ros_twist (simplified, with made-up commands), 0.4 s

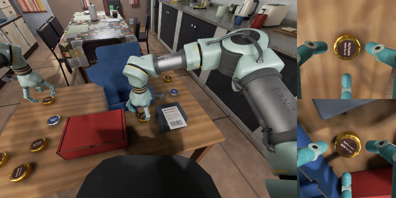R 475 30 69, 10 -4 -99, -82 57 -10, 69, tips 0 -42 146, 37 21 147, -37 21 147. L 588 577 66, 6 9 -99, 71 69 11, 69, tips 0 42 146, 37 -21 147, -37 -21 146. Base. Head 0 45. Camera 107 3 518, 70 0 -71, 0 -100 0

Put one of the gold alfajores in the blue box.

right_twist: {linear: {x: 0.000, y: 0.000, z: 0.000}, angular: {x: 0.00, y: 0.00, z: 0.00}}
right_gripper: {position: 0.069}
right_thumb: {thumb_x: 0.000, thumb_y: 0.000, thumb_z: 0.000}
right_index: {index_x: 0.000, index_y: 0.000, index_z: 0.000}
right_middle: {middle_x: 0.000, middle_y: 0.000, middle_z: 0.000}
left_twist: {linear: {x: 0.006, y: 0.007, z: -0.083}, angular: {x: 0.00, y: 0.00, z: 0.00}}
left_gripper: {position: 0.069}
left_thumb: {thumb_x: 0.000, thumb_y: 0.000, thumb_z: 0.000}
left_index: {index_x: 0.000, index_y: 0.000, index_z: 0.000}
left_middle: {middle_x: 0.000, middle_y: 0.000, middle_z: 0.000}
cmd_vel: {linear: {x: 0.000, y: 0.000}, angular: {z: 0.000}}
head: {pan: 0.00, tilt: 0.00}
